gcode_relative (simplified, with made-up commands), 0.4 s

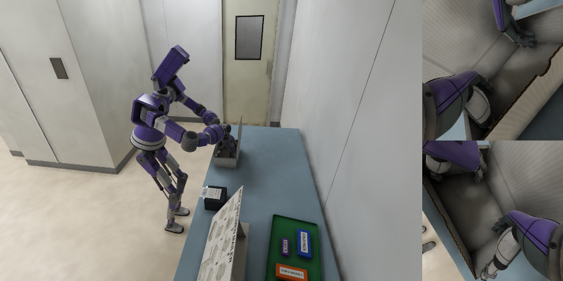R 466 -86 58, -43 -37 -82, 79 29 -54, 87, tips 9 -8 123, 21 94 125, 4 94 125, -11 91 122. L 479 103 17, 4 11 -99, -97 26 -1, 77, tips 15 0 124, 21 -91 125, 4 -94 125, -12 -96 121. Base. Camera 675 -1299 995, -19 82 -54, 98 20 -4

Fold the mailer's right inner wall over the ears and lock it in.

T1 G91 G1 X-5.0 Y24.4 Z34.2 A0.0 B0.0 C0.0 S55.9
T1 M100 (thumb) 3.0 2.6 -0.5
T1 M100 (ring) -0.4 2.5 -1.1
T2 G91 G1 X0.7 Y-15.9 Z21.4 A0.0 B0.0 C0.0 S72.3
T2 M100 (thumb) 1.1 1.5 -0.2
T2 M100 (index) -0.3 -3.3 0.5
